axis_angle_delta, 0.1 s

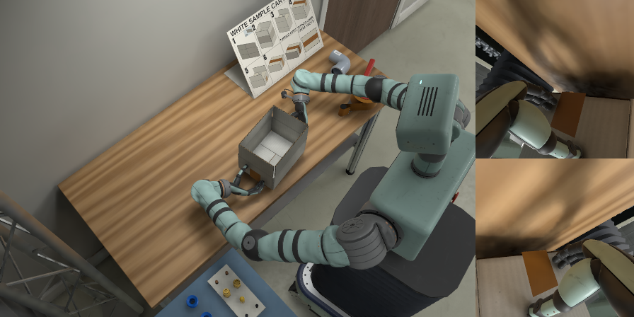R 484 -115 75, -1 100 -1, -81 -1 -59, 66, tips 13 0 105, 18 79 105, 4 79 105. L 484 115 76, 0 -100 -1, 81 0 59, 67, tips 13 1 105, 18 -79 105, 3 -79 105. Base. Camera 62 663 1419, 33 -37 -87, -79 -62 -4

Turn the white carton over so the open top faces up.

right position: 0.1 0.6 0.1; rotation: 0.57 0.05 -0.82 1.0; gripper: 6.4; thumb: 0.0 0.1 0.0; index: 0.0 -0.1 0.0; middle: 0.0 -0.3 0.1
left position: 0.0 -0.6 0.1; rotation: -0.77 -0.16 0.61 0.5; gripper: 6.5; thumb: -0.1 -0.1 0.0; index: 0.0 0.0 0.0; middle: 0.0 -0.1 0.1
base: 0.1 -0.3 0.1
